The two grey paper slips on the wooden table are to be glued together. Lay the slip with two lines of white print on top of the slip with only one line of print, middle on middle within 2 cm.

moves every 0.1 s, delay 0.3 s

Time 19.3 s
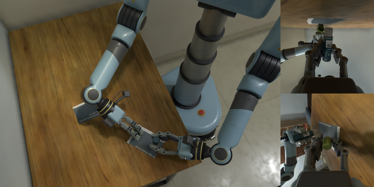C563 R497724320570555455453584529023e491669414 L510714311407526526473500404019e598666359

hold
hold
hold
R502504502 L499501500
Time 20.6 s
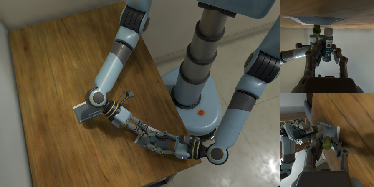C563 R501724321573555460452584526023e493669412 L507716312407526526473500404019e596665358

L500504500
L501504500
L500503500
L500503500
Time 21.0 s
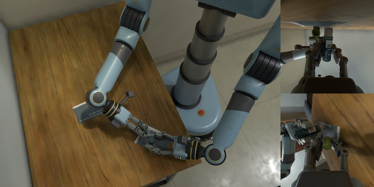C563 R501724321573555460452584526023e493669412 L506717312407526526473500404019e595664357

L500500500
hold
hold
hold
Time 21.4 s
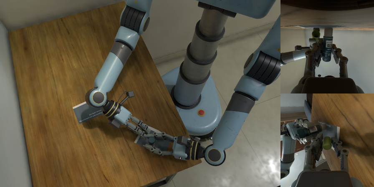C563 R501724321573555460452584526023e493669412 L506718312407526526473500404019e595663356

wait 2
L501501500
L503501498
L511502494
L519502490
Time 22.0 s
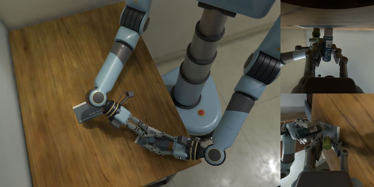C563 R501724321573555460452584526023e493669412 L506718312407526526473500404019e595664356

L523502488
L521501489
L515497492
L506493498
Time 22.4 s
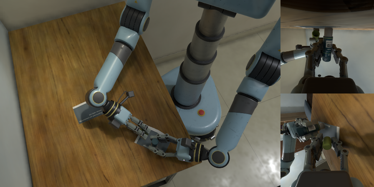C563 R501724321573555460452584526023e493669412 L510718310407525526473500404019e597664355

L492492508
L482495518
L478499521
L481503520
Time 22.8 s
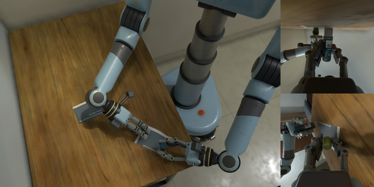C563 R501724321573555460452584526023e493669412 L517717307407526526473500404019e601665355

L489505512
L498506504
L502505498
L505504496
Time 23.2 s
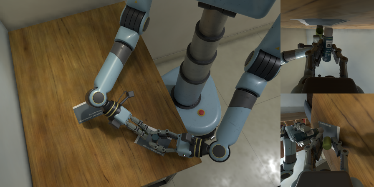C563 R501724321573555460452584526023e493669412 L509716315407526526473500404019e598668362

L512502494
L520502490
L523502488
L521501489
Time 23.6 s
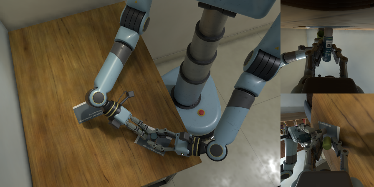C563 R501724321573555460452584526023e493669412 L509718315407526526473500404019e597667361

R501504501 L514497493
L506493498
L493492508
L482495517
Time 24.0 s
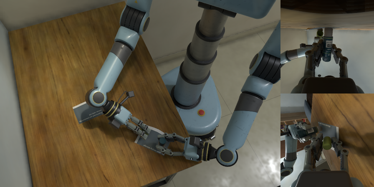C563 R502724321573555460452584526023e493669412 L517718311407525526473500404019e602667359

L478499521
L481503520
L489505512
L498506504
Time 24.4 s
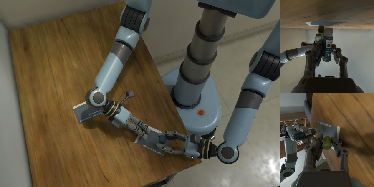C563 R501724321573555460452584526023e493669412 L515716314407526526473500404019e602669363

L502505499
L505504497
L512502493
L519501490
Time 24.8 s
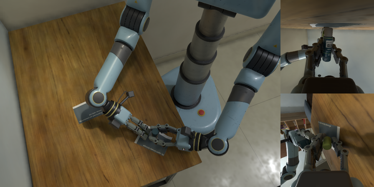C563 R501724321573555460452584526023e493669412 L510718319407526526473500404019e599670367

L523501488
L521501489
L514497493
L505493498
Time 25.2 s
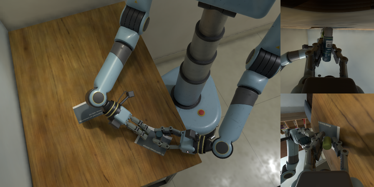C563 R501724321573555460452584526023e493669412 L514718317407526526473500404019e602670365

L492492508
L482494517
L479499521
L481503520
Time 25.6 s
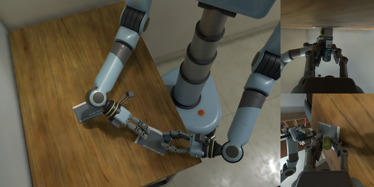C563 R501724321573555460452584526023e493669412 L520717314407526526473500404019e606671364

L489505512
L497506503
L502505498
L505504497
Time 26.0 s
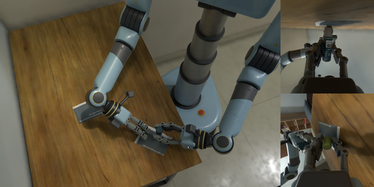C563 R501724321573555460452584526023e493669412 L512716322407526526473500404019e601672371

L512502494
L519501490
L522501488
L521501489
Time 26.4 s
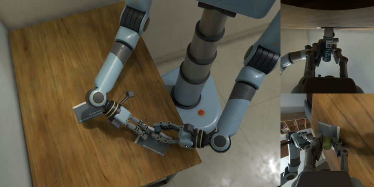C563 R501724321573555460452584526023e493669412 L512718322407526526473500404019e601672370

L514497493
L507491496
L503481498
L503474499
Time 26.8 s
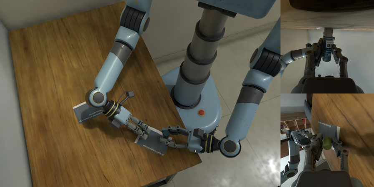C563 R501724321573555460452584526023e493669412 L521718318407526526473500404019e606672368

L502481500
hold
hold
hold
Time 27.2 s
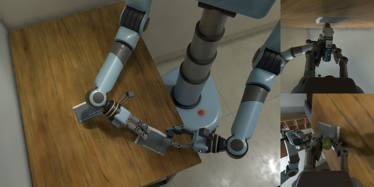C563 R501724321573555460452584526023e493669412 L523711316407526526473500404019e609674370

R499504501500501500500
R490504500500504500500
R478504499501508500500
R465504499501512500500
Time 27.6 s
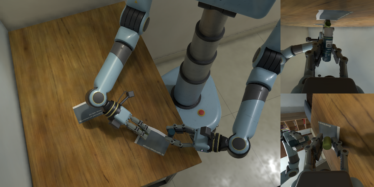C563 R501724321573555460452584526023e493669412 L523709316407526526473500404019e609674370

R457504498501515501500
R454504498501516501500
R453504498501516501500
R452504497500516501500 L500500499
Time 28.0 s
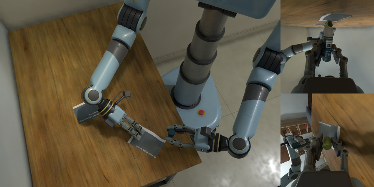C563 R494724320570554452456584531023e490669414 L523710316407526526473500404019e609674370

R452504497500517501500
R453504497501517501500
R453504498501516501500
R452504498501516501500
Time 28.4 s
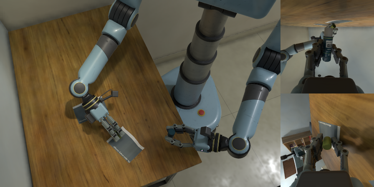C563 R474724319557554438464584540023e482667418 L523710316407526526473500404019e609674370

R452504499501516501500
R452504501501516501500
R452504503501517501500
R453504506501517501500
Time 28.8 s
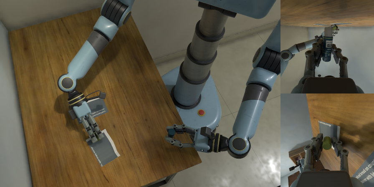C563 R455724318541554427474584547023e476665419 L523709316407526526473500404019e609674370

R454504510501516501500
R456504516501515501500
R459504523501515501500
R466504531501513500500
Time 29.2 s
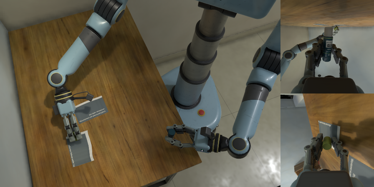C563 R435724319523554419486584552023e470662420 L523710316407526526473500404019e609674370

R473504537501511500500
R481504542501509500500
R487504544500508500500
R492504545500507500500
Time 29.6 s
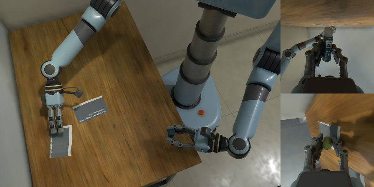C563 R419724327506554416497584554023e466662428 L523710316407526526473500404019e609674370

R495504546501505500500
R498504546501504500500
R500504546501504500500
R502504546501504500500
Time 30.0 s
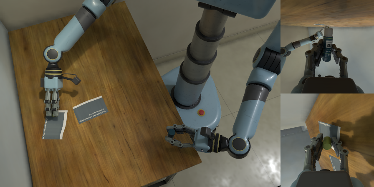C563 R412725345496554416503584554023e466664447 L523710316407526526473500404019e609674370

R502504544500503500500
R502504537500502500500
R502504527501502499500
R501504515
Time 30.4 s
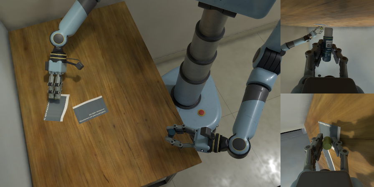C563 R412725364490555417506584554023e465661467 L523710316407526526473500404019e609674370

hold
R500504503501500500500
hold
R500503502 L499499500
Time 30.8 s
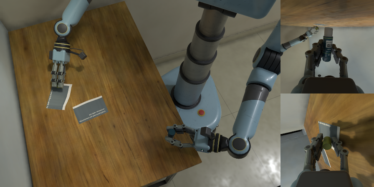C563 R413725375488554417508584554023e465656477 L523710316407526526473500404019e609674370

R500498502e501496499 L499494500e500495500
R500490502e501488499 L500486500e500486500
R500480500e500481499 L500478500e500479500
R500474500e499477501 L501475500e500478500
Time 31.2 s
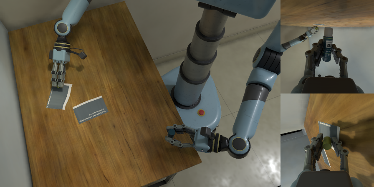C563 R413725375488554417508584554023e465656477 L523710316407526526473500404019e609674370

R500474500e499477502 L501475500e500479501
R500478500e500479501 L500478501e500479500
R501484500e503483497 L500484501e499478499
Re503491496 Le499486498
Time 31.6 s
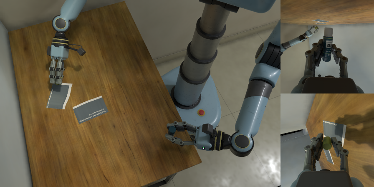C563 R413717376488555417508584554023e465649478 L523701316407526526473500404019e609666370

hold
hold
hold
hold
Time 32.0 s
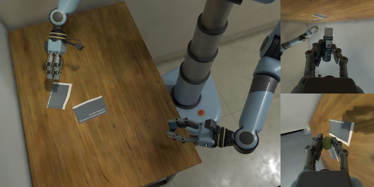C563 R413710376488555417508584554023e465642477 L523694316407526526473500404019e609658370

R507493493499497500500 L498494495498501497500
R516487485499494499500 L494488489495503493500
R525484475498491498500 L491483484493505489500
R532483468497488497500 L490481482492505486500
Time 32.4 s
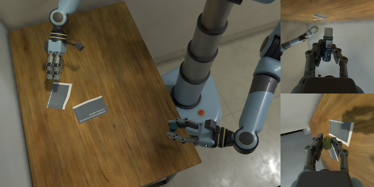C563 R413711376488555417508584554023e465642477 L523695316407526526473500404019e609658370

R536482465497487497500 L490479481491506485500
R536481467498486497500 L490480481491506486500
R537481467498486498500 L492483484492505489500
R537481468498485498500 L494488489492505493500
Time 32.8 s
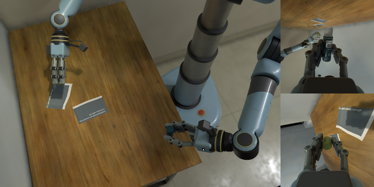C563 R423705366500553415503585553023e466644474 L520688310414542529467495406019e604655365

R537480468498485499500 L497493495481514502500
R537480469498485499500 L500497498468525510500
R538480470498485499500 L501499500462530514500
R538479471498485500500 L500499500461531515500
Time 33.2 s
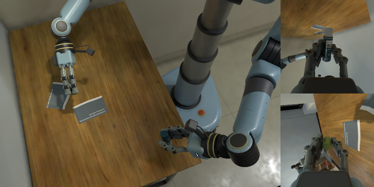C563 R438697351519550415495587550023e469648465 L516682304424559529458490410019e596649357

R538478472499484501500 L500500501460532515500
R539478473500484501500 L500500501460532514500
R539478474500484502500 L500500500461531514500
R538477475500483503500 L500499500461531514500
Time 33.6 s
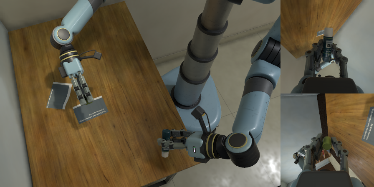C563 R454688338538547420485588545023e472653452 L516681303425560529435442451019e595649357

R537476476500483503500 L501499500460532515500
R536476478501483504500 L501500501460532515500
R535476480501483505500 L501500500460531514500
R534476482501483506500 L500499500460531514500
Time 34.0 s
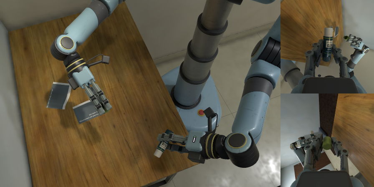C563 R471679326554549432472587540023e478655436 L515681303425560529445420524019e595649357

R533476485502484506500 L500499501460532514500
R531478486503485506500 L500499501461532514500
R529487487502488505500 L500499500461532514500
R526497488501492504500 L500500500463529514500
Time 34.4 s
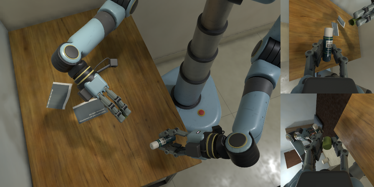C563 R486669317566554448456584532023e484652417 L516681303425560528487445583019e595649357

R519504491 L500500500476518509500
R512505495
R506504498 L500499501
L500499501500500500500
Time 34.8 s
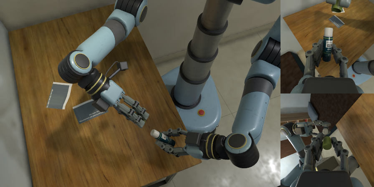C563 R499663311569561462445579526023e491648403 L515681303425560529536500593019e595648357

hold
hold
R500500500
R501501500
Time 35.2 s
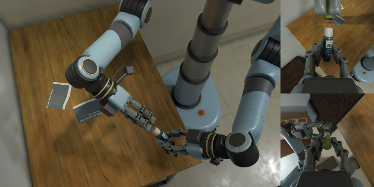C563 R502665309569561462444579526023e494648402 L515681303425560528541509591019e595649357

R503502500
R504503499
R504503499
R504503498
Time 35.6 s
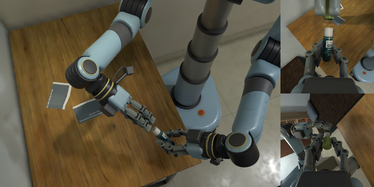C563 R502665309569561462444579526023e494648402 L515681303425560528541509591019e595649357

R504503498
R504503498
R504503498
R505503498
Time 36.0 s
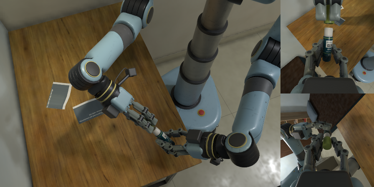C563 R504667308569561462444579526023e496649402 L516681303425560528541509591019e595649357

R505503499
R505503499
R499499501 L499499501
hold
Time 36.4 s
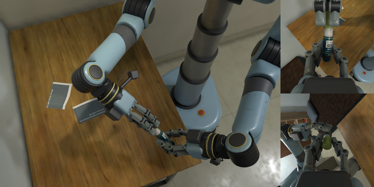C563 R505668307569561462444579526023e497649401 L516681303425560528541509591019e595649357

hold
hold
hold
hold
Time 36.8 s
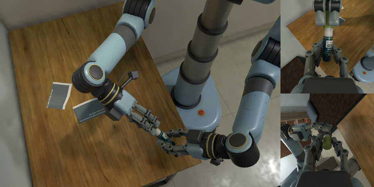C563 R505668307569561462444579526023e497649401 L516681303425560528541509591019e595649357

hold
R501499501
hold
hold
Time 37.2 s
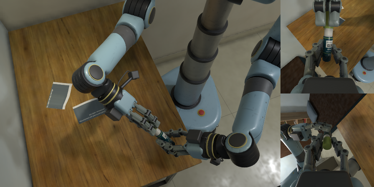C563 R505668307569561462444579526023e497649401 L516681303425560528541509591019e595649357

hold
R501499501
R502500500
R503501500
R503502499
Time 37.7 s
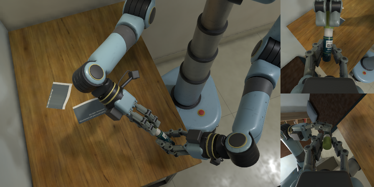C563 R506668307569561462444579526023e497649401 L516681303425560528541509591019e595649357

R503503499
R503502499
R503502499
hold
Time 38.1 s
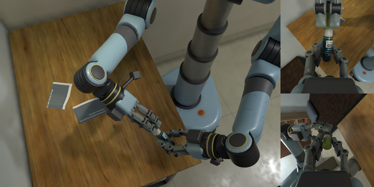C563 R506669307569561462444579526023e498649401 L516681303425560529541509591019e595649357

hold
L500499500
hold
hold
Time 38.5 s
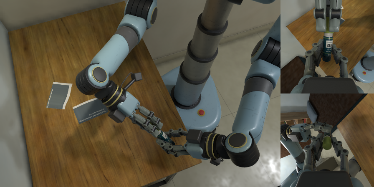C563 R507670307569561462444579526023e499649401 L516681303425560529541509591019e595649357

R506504498
R510508495
R511509495
R511508496
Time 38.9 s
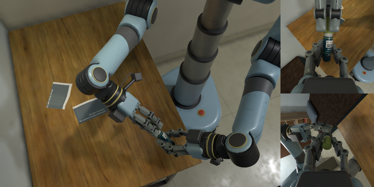C563 R507670307569561462444579526023e499649401 L516681303425560529541509591019e595649357

R512509496
R513510495
hold
hold
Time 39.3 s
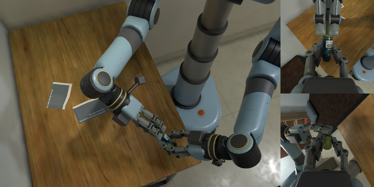C563 R510672305569561462444579525023e501649400 L517682302426561528541508591019e596649357

R504502500
R500498502
R497496503
R495494504
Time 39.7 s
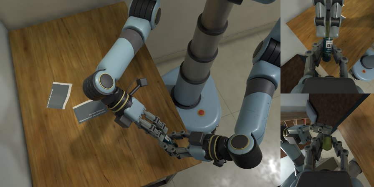C563 R511673304569562462444579525023e502648399 L518683302426562528541508591019e596649357

R496496503
hold
hold
L501501500500500500536
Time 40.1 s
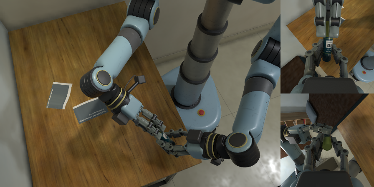C563 R509671306569562462444579526023e501649400 L516681303425560528541508591019e595649357

hold
L501500500
hold
hold
